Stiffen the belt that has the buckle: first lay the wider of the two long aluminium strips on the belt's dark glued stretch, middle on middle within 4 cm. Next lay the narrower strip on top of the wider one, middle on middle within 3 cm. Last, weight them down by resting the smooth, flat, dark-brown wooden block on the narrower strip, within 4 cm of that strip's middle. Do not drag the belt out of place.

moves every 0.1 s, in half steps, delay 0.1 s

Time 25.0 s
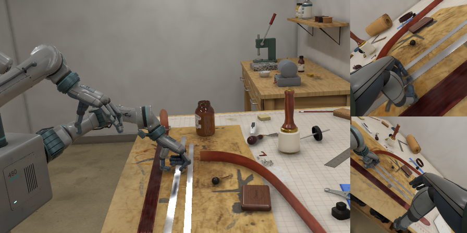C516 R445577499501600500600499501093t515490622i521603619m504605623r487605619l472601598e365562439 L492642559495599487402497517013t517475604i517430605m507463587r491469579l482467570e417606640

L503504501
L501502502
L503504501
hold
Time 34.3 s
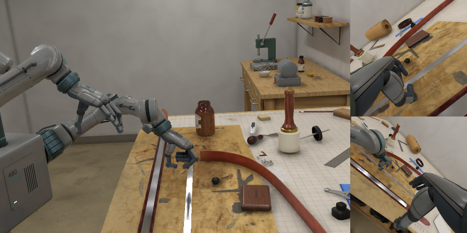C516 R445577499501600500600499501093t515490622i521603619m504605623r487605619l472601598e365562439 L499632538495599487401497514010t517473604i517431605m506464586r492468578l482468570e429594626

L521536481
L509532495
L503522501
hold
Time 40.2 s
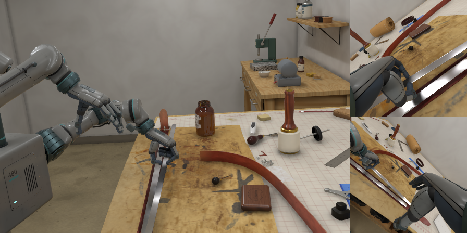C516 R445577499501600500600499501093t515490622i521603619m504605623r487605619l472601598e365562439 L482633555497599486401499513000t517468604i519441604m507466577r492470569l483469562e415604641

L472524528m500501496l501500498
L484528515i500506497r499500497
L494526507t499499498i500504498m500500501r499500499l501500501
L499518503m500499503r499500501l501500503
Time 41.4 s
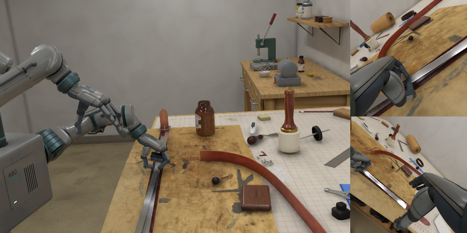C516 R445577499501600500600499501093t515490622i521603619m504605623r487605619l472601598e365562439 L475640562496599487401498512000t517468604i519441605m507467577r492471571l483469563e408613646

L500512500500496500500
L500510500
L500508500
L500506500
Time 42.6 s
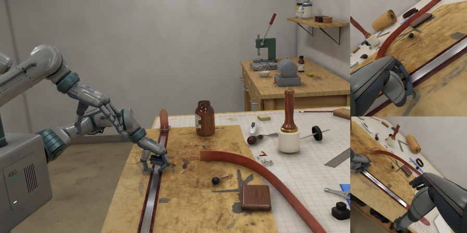C516 R445577499501600500600499501093t515490622i521603619m504605623r487605619l472601598e365562439 L475643562497599486400498509000t517467604i519440605m507467576r492471569l483469561e408613646

hold
L500500500
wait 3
Lt500499499i500504498m500500499
Li500501499m500500499r500500499l501500500
Lt500501500i500499500m500500501r500500501l500500501
Lt500504502i500497501m500500501r499500500l500500501
Lt500506501i500493501r500500501
Lt500504500i499492501m500499506r500500503l500500502
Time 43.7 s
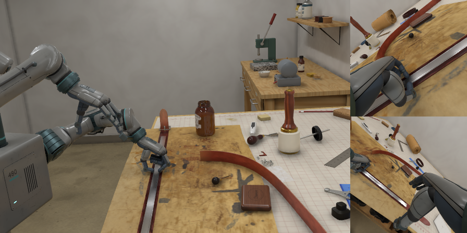C516 R445577499501600500600499501093t515490622i521603619m504605623r487605619l472601598e365562439 L475642562496599486400498509000t517468605i519439605m507468574r492471567l482469560e408613646

Lt500502499i499495500m499497509r500499507l501501506
Lt500500499m499497509l500500506
Lt500501499i499499500m499498507r499498506l500500505
L500494500m500499503r499499503
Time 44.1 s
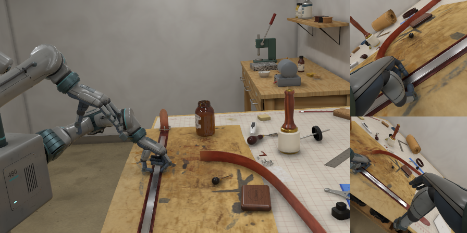C516 R445577499501600500600499501093t515490622i521603619m504605623r487605619l472601598e365562439 L475642562496599486400498509008t517472605i518432605m506465582r492470573l483470565e408613646

L500490500m500499503r500499503l500499502
Ll500499502
Ll500498504
hold
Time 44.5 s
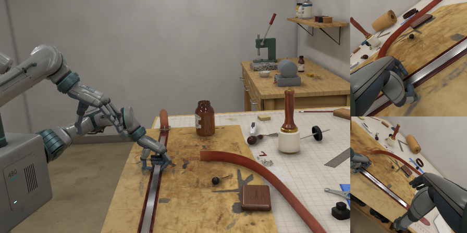C516 R445577499501600500600499501093t515490622i521603619m504605623r487605619l472601598e365562439 L475641562497599486400498508010t518473604i517431606m506464586r492469577l482469568e408613646

Ll500499502
R500498500 L500498500
R500490500e500490500 L500490500e500490500
R500474500e500474500 L500474500e500474500
R500460500e500460500 L500458500e502460499
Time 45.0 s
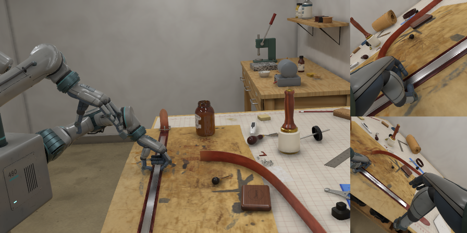C516 R445576499501600500600499501093t515490622i521603619m504605623r487605619l472601598e365561439 L475640562496599486400498508010t518473604i517431606m506464587r492469578l482468570e408612646

R498450501e499454503 L500450500e502454499
R498450501e499454503 L500450500e502454499
R500454500e501456502 L500454500e502456499
R502458499e500458500 L500460500e500458500
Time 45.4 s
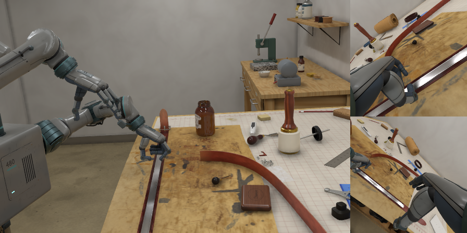C516 R445565499501600500600499502093t515490622i521603619m504605623r487605619l472601598e365551440 L475630562497599486400498508010t518473604i517431606m506464587r492469578l482468570e408603645

R502462499e499460498 L500464500e500460500
R500470500e500462496 L500470500e498462501
R500484500e500478496 L500484500e498476501
hold
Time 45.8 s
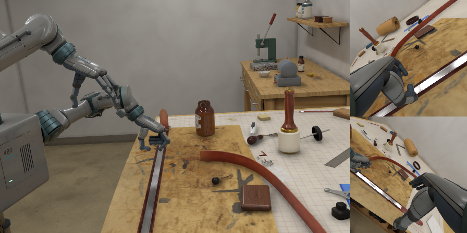C516 R445557499501600500600499501093t515490622i521603619m504605623r487605619l472601598e365542439 L475622562496599486400498508010t518473604i517431606m506464587r492469578l482468570e408594645

hold
hold
hold
L513500489i500501500
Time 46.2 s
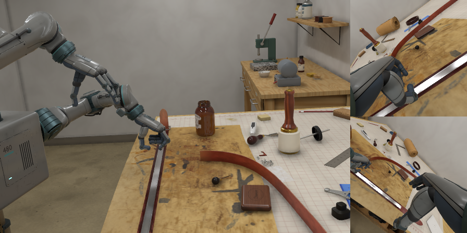C516 R445557499501600500600499501093t515490622i521603619m504605623r487605619l472601598e365542439 L475621562496599486400498508010t518473604i517431606m506464587r492469578l482468570e408593646

L531500475
L551502459
L565502447
L575500439501502497500
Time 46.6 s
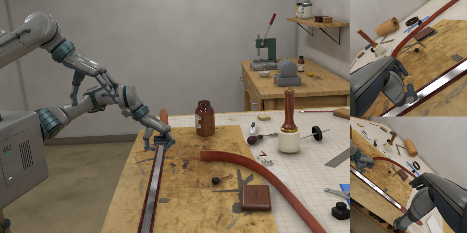C516 R445557499501600500600499501093t515490622i521603619m504605623r487605619l472601598e365542439 L481622557496599487400497509010t518473604i517432606m506464587r492469578l482468570e414587642

L582500434503504497500
L584502434503506497500
L586502433505506496500e560470421
L586502433504506494500e556482417
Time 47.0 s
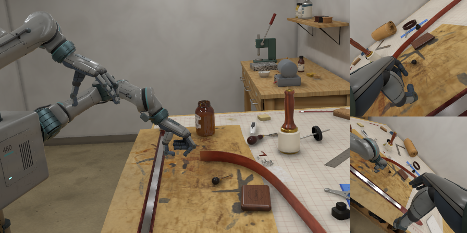C516 R445557499501600500600499501093t515490622i521603619m504605623r487605619l472601598e365542439 L499622543497599489401498511010t518473604i517432606m506464587r492469578l482468570e429575627

L585502431504508494500e552490412
L584500434506510493500e547498409
L584502434506510493500
L586502433504508494500
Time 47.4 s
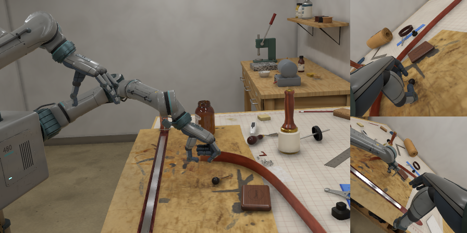C516 R445557499501600500600499501093t515490622i521603619m504605623r487605619l472601598e365542439 L517622528499600494402500518010t518473604i517432606m506464587r492469578l482468570e440572607

L585502436504506494500
L580506440504506494500
L571510445504506494500
L558516456502504495500
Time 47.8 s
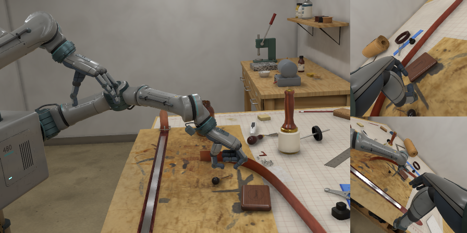C516 R445557499501600500600499501093t515490622i521603619m504605623r487605619l472601598e365542439 L535623514502600498403502523010t518473604i517432606m506464587r492469578l482468570e447576582

L545524468
L530530478501502497500
L515532490
L506528498
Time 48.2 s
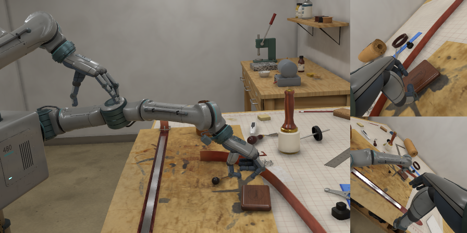C516 R445557499501600500600499501093t515490622i521603619m504605623r487605619l472601598e365542439 L545628506503600499403503526010t518473604i517432606m506464587r492469578l482468570e446585560

L503514503
hold
hold
hold
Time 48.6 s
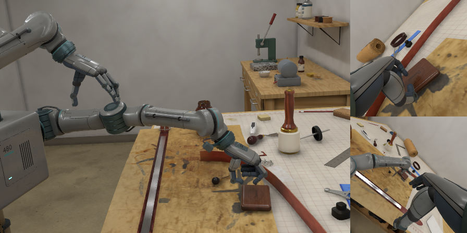C516 R445557499501600500600499501093t515490622i521603619m504605623r487605619l472601598e365542439 L545632505504600499404504526010t518473604i517432606m506464587r492469578l482468570e446587559

Lt500500501i500498500
Lt501508510i499487504m499493509r499499503
Lt501526517i498468506m498469525r497484523l499496510
L500500500t500546511i500453499m498431525r494449537l492471530
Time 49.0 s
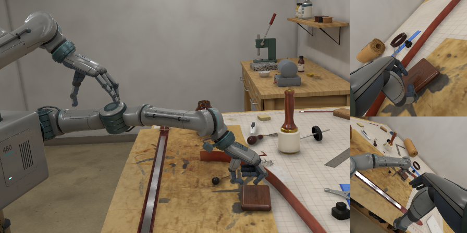C516 R445557499501600500600499501093t515490622i521603619m504605623r487605619l472601598e365542439 L545632505504600499404504526014t518475607i517428607m506463589r492468579l482468570e446587559

Lt497553493i502458493m499416507r495416523l487433525
Lt496539485i503472490m500437492r498421501l487420500
Li504484491r502452488l491440481
Lm500489494r502482491l498471478
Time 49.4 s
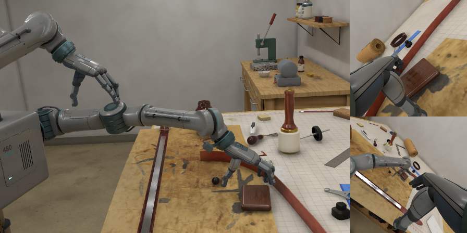C516 R445557499501600500600499501093t515490622i521603619m504605623r487605619l472601598e365542439 L545632505504600499404504526093t516529613i518378604m504379609r486391612l469407601e446587559

Lt500502497r501490493l501490488
Ll502495493
L500498500
L500496500
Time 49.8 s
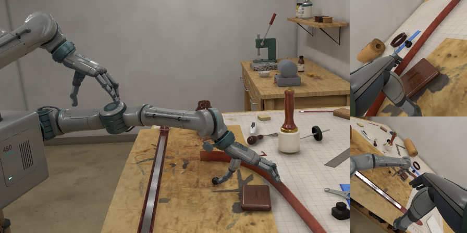C516 R445557499501600500600499501093t515490622i521603619m504605623r487605619l472601598e365542439 L545632505504600499404504526093t515537605i521370599m504368603r488369601l468377578e446587559

L500492500
L500488500496500501500
L500484500490498502500
L501482502484496502500
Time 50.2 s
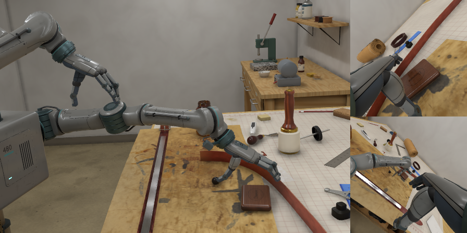C516 R445557499501600500600499501093t515490622i521603619m504605623r487605619l472601598e365542439 L545630505504600498404504526093t515537605i521370599m504368603r488368600l468376576e446587559

L503480503477496502500
L508482503474496504500
L511484502470494505500
L515492501466494507500
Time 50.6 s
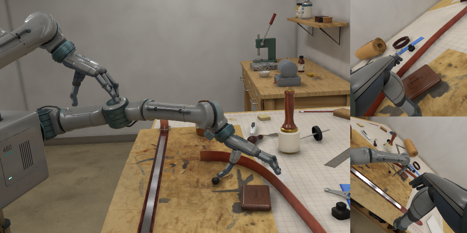C516 R445557499501600500600499501093t515490622i521603619m504605623r487605619l472601598e365542439 L546626505502598483403506522093t515537605i521370599m504368603r488367600l468376576e447585565

L515498501468496506500
L515502501469496503500
L513504501474494504500
L511506500480496503500
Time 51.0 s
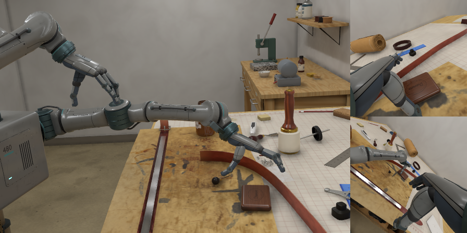C516 R445557499501600500600499501093t515490622i521603619m504605623r487605619l472601598e365542439 L549625504499591459402506517093t515537605i521370599m504368603r488367600l468376576e448588568

L507506497487498501500
L504508499494498500500
L500506500
hold
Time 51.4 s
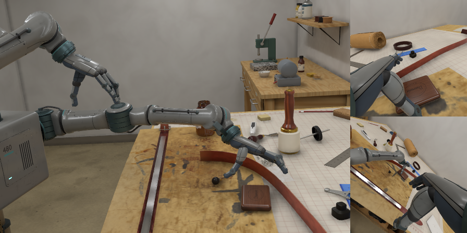C516 R445557499501600500600499501093t515490622i521603619m504605623r487605619l472601598e365542439 L551626504498587450401506514093t515537605i521370599m504368603r488367600l468376576e448590568

hold
hold
hold
Lt500499502i500502503m500501501
Lt500494508i500507509m500506506r500503503l500501501
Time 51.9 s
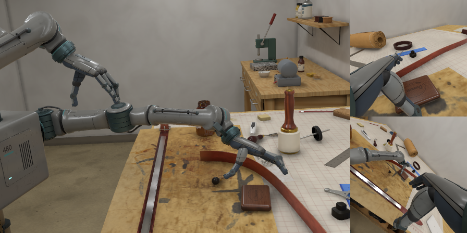C516 R445557499501600500600499501093t515490622i521603619m504605623r487605619l472601598e365542439 L551626504498586450401506514093t515537605i521370599m504368603r488367600l468376576e449590569

Lt501484514i500518516m500515513r500510509l501505507
Lt502478513i500524516m500522516r500518515l501510512
Lt500480509i500516510m500516512r500520515l503517517
Lt500487504i500510505m500511507r500516510l503517515
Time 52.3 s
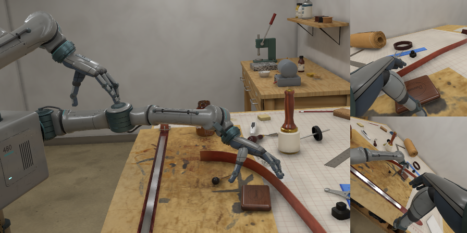C516 R445557499501600500600499501093t515490622i521603619m504605623r487605619l472601598e365542439 L551626504498586450401506514093t516520619i521390616m504386618r488381611l469383586e449590569

Lt500495502m500507503l502513510
Lt501499500r500505502l501506504
L500502500t501500500
L500512500t499499499
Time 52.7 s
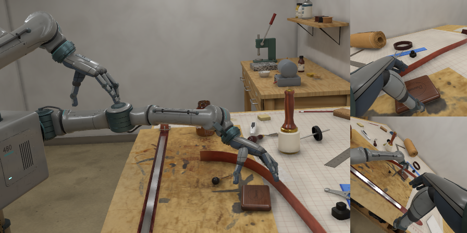C516 R445557499501600500600499501093t515490622i521603619m504605623r487605619l472601598e365542439 L551626504498586450401506514093t516511622i521396619m504395623r488393619l472398598e449590569

L501524502
L501534502
L501540502
L500536500
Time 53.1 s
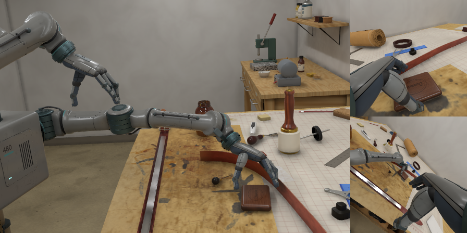C516 R445557499501600500600499501093t515490622i521603619m504605623r487605619l472601598e365542439 L551632504498586450401506514093t515510622i521396619m504395623r488394619l472398598e449592570

L500528500
L500514500500502500500
L500504500
hold
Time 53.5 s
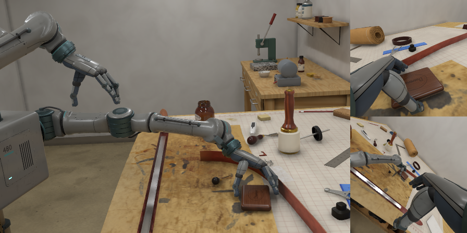C516 R445557499501600500600499501093t515490622i521603619m504605623r487605619l472601598e365542439 L551637504498586450401506515093t515510622i521396619m504395623r488394619l472398598e449595569

Lt500495500i500503501m500504500r500503500l500502501
L500500500t500493500i500505501m500506500r500506500l500503502
Lt500493500i500504501r500506500
Lt500494500m500505500r500505500
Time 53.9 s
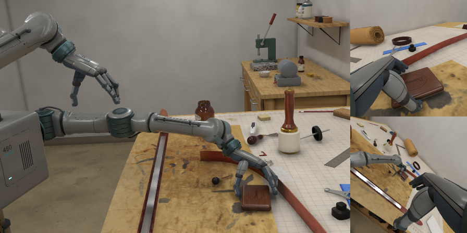C516 R445557499501600500600499501093t515490622i521603619m504605623r487605619l472601598e365542439 L551637504498586450401506515090t515504622i521400620m504399623r488399619l472401600e449595569

Lt500499500i500504501m500506500r500506500l500502501
Li500515503r500505500l500501500
Li500519503m500505500r500505500l500499500
Lm500505500r500499500l500497499
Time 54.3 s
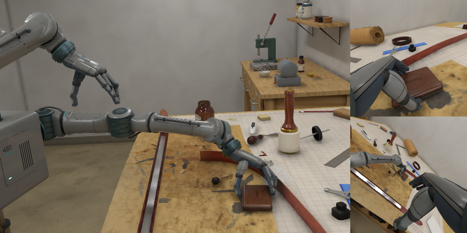C516 R445557499501600500600499501093t515490622i521603619m504605623r487605619l472601598e365542439 L551637504498586450401506515081t516503622i521408622m504405623r488405619l472402600e449595569

Li500505500m500505500r500498500l500497498
Lt500496501i499503500m500501500r500501500l500499499
Lt500485501i499505500m500504500
Lt501476500i499511500m500507500r500503501
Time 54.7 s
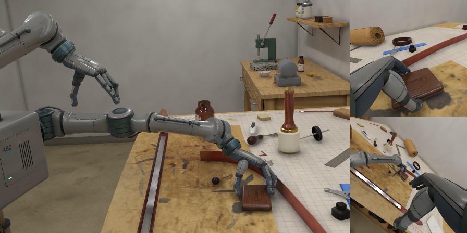C516 R445557499501600500600499501093t515490622i521603619m504605623r487605619l472601598e365542439 L551636504498586449401507515078t515503622i521414623m504407623r488406619l472399599e449595569

Lt501472499i499514500m500509500r500504501
Lt501474499i499511500m500510500
Lt501473499i499513500m500512500r500503500
hold
Lr500503500
hold
Re500500500 L500490500e501502502
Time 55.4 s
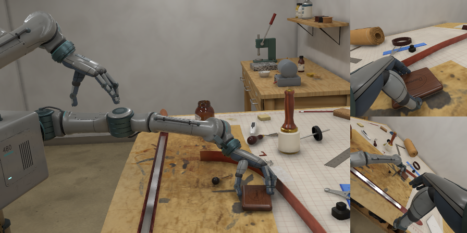C516 R445557499501600500600499501093t515490622i521603619m504605623r487605619l472601598e365542439 L551636504498586449401507515074t516501622i521417623m503407623r488406619l472400599e449595569

L500474500
L492450507t500473498m501511499r500504500
L477430517
L459440533500498500500
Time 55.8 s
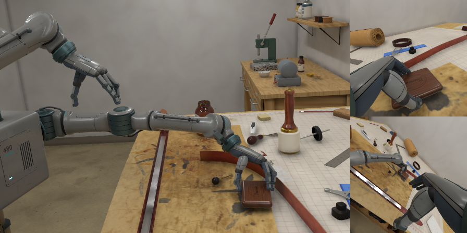C516 R445557499501600500600499501093t515490622i521603619m504605623r487605619l472601598e365542439 L550631504498586450401506515074t516501622i521417623m503407623r487407619l472400599e449593573

L444462543r501505501
L434482551e477472618
L427492556498498501500e469482615
L420498559498496501500e459486610
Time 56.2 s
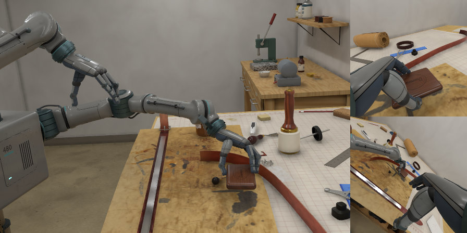C516 R445557499501600500600499502093t515490622i521603619m504605623r487605619l472601598e365542439 L539622513499587450401506514074t516500622i521416623m503407623r488407619l472400599e447584597

L414498561t499474499r500504500e451488602
L415498563501498502500e448500593
L417500562501496502500
L420502560501496502500
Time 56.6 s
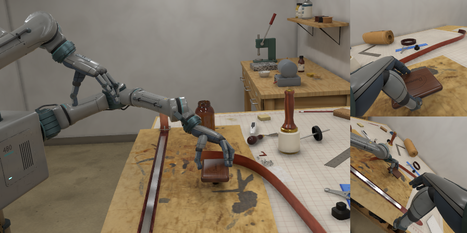C516 R445557499501600500600499501093t515490622i521603619m504605623r487605619l472601598e365542439 L521622527500586449401507510074t516500622i521417623m503407623r487407619l472400599e437582619

L418500561501496502500
L417500562501496502500t498473498r500505501
L417500564
L419500563500498500500
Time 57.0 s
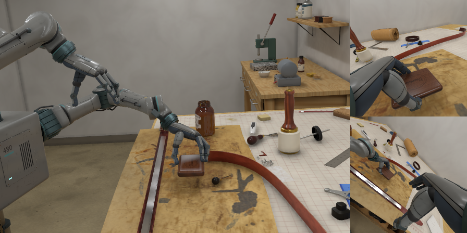C516 R445557499501600500600499501093t515490622i521603619m504605623r487605619l472601598e365542439 L503622541502586449400506506074t515500622i521417623m503407623r487407619l472400599e422586636

L421500562500496500500
L421504562
L426508558503500501500e411548532
L434516551503500501500
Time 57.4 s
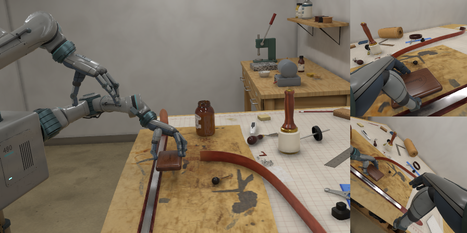C516 R445557499501600500600499501093t515490622i521603619m504605623r487605619l472601598e365542439 L486622554504586449400507504074t514500622i521417623m503407623r487406620l472400599e403598648

L450528538
L469534525501500502500
L486534514
L498526505
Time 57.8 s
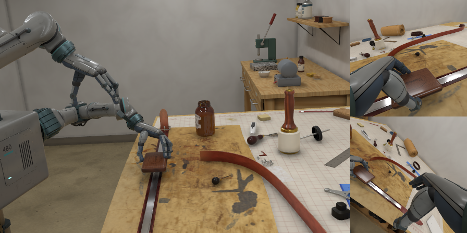C516 R445557499501600500600499502093t515490622i521603619m504605623r487605619l472601598e365541439 L474628563504586449400507503074t514500622i521417623m503407623r487406620l472400599e388606651

Lt500474499m501512500r500504500
hold
hold
L504506505r500505501
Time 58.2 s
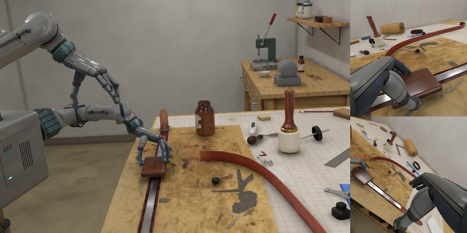C516 R445557499501600500600499501093t515490622i521603619m504605623r487605619l472601598e365541439 L474631563503586449400506503074t514500622i521417623m503407623r487406619l472400599e386606651

L505514509
L505514507
L501512502
L499508498
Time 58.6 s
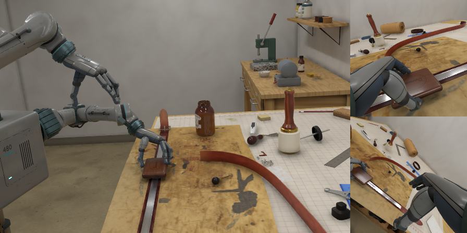C516 R445557499501600500600499501093t515490622i521603619m504605623r487605619l472601598e365541439 L475633565504586450400506503074t514501622i521417623m503407623r487406620l472400599e386606651

L500506500
L500506500
hold
hold
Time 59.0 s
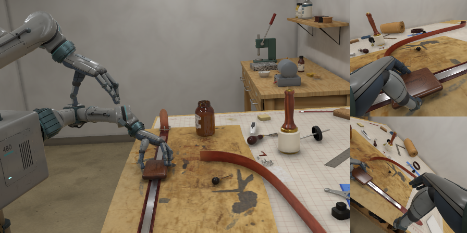C516 R445557499501600500600499501093t515490622i521603619m504605623r487605619l472601598e365541439 L475635564504586449400506503074t515501622i521417623m503407623r487406620l472400599e385607651

L500504500
hold
hold
L500500500500500500500
hold
R500500500
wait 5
Lt500481500i500509500m501508500r500503500l500501501
Lt500495500i500503500m500502500r500501500l500500501
Lt500501500i500499500m500499500r500499500
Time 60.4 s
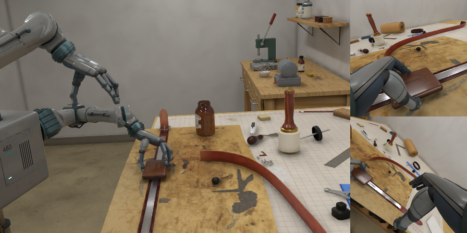C516 R445557499501600500600499501093t515490622i521603619m504605623r487605619l472601598e365541439 L475635565504586449400506503074t515501622i521417623m503407623r487406620l472400599e385607651

Lt500503500i500496500m500497500r500497500l500499499
Lt500505500i500493500m500495500l500498499
Lt500509500i500480496m500489500r500490500l500499499
Lt500507500i500479494m500493500r500493500
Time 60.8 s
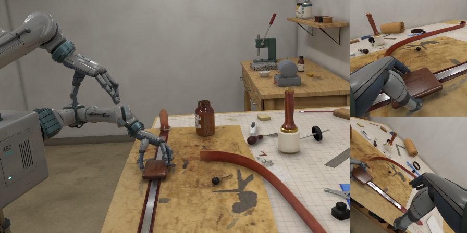C516 R445557499501600500600499501093t515490622i521603619m504605623r487605619l472601598e365541439 L475634565504586449400506503081t515504622i521413623m503403623r487404620l472399599e385607651

Lt500502500i500486496r500495500
L500496500i500498500m501500500
L500486500l501503502
L500472500i500503502r501500500
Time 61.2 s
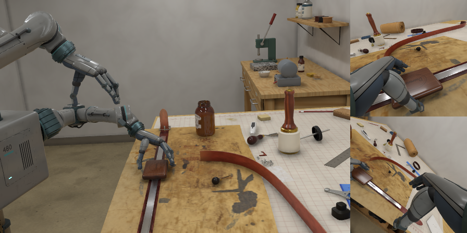C516 R445557499501600500600499501093t515490622i521603619m504605623r487605619l472601598e365541439 L475634565504586449400506503093t515509622i521394618m504396623r487396620l472399598e385607651

L501450502l500501501
L505434507l500499499
L513426517
L520428524
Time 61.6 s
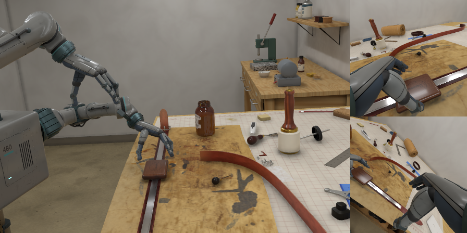C516 R445557499501600500600499501093t515490622i521603619m504605623r487605619l472601598e365541439 L475624565504586449400507503093t515509622i521397619m504396623r488396620l472400600e387606651

L525440531
L525454531
L521466528
L517478521
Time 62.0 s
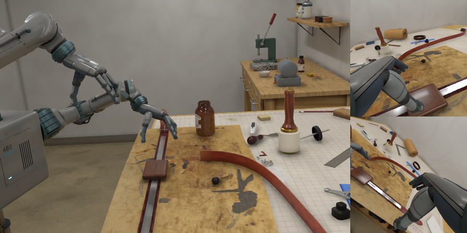C516 R445557499501600500600499501093t515490622i521603619m504605623r487605619l472601598e365541439 L480611571504586449400506503093t515509622i521397619m504396623r488396620l472400599e391604651

L508490510
hold
L500500500
hold
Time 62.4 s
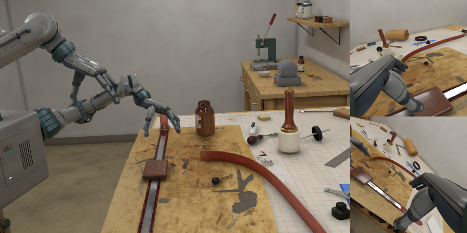C516 R445557499501600500600499501093t515490622i521603619m504605623r487605619l472601598e365541439 L483608574504586449400506503093t515509622i521397619m504396623r488396620l472400599e392603650

hold
hold
hold
hold
